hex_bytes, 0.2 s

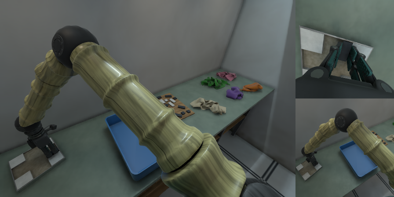R -543 662 396, -1 100 0, 76 0 -65, 26. Base. Camera 706, 0 60 80, 100 0 0

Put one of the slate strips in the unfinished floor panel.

7FF7F581F800800800D1B800800800
